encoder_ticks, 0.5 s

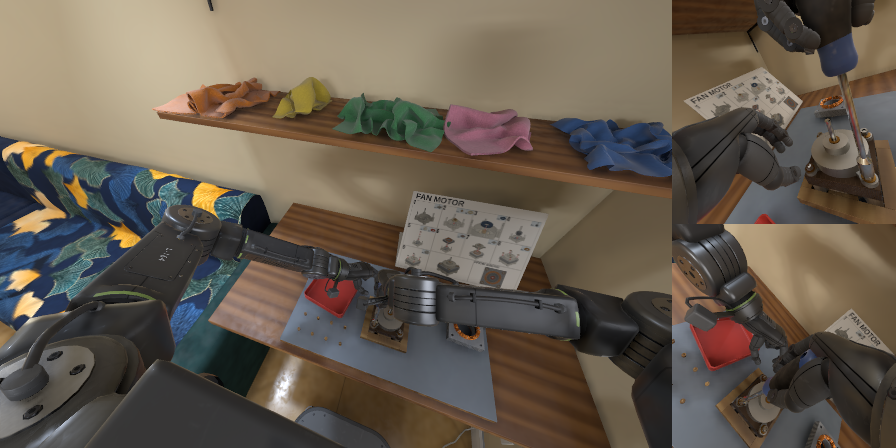R joints 74 27 -99 125 35 -80 91, 404 10 244, -6 5 -100, 97 26 -5, 20, tips 12 21 105, 21 53 105, 5 56 105, -8 36 47, -18 35 43. L joints 68 40 -113 92 46 5 42, 479 36 137, -3 -45 -89, -64 70 -33, 26, tips 12 -20 104, 20 -59 106, 5 -58 105, -8 -34 55, -18 -33 50. Torso joints 841. Base. Camera 131 27 753, 66 23 -71, 33 -94 0
2894,2360,923,3474,2443,1134,3080,20,12,21,105,21,53,105,5,56,105,-8,36,47,-18,35,43,2825,2498,757,3097,2569,2102,2528,26,12,-20,104,20,-59,106,5,-58,105,-8,-34,55,-18,-33,50,841,0,0,2048

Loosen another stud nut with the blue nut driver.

2997,2418,830,3435,2579,1462,2722,5,12,31,102,20,48,104,6,51,104,-9,35,47,-18,35,43,2829,2496,752,3094,2570,2105,2530,26,12,-20,104,20,-59,105,5,-59,105,-8,-34,56,-18,-33,49,841,0,0,2048
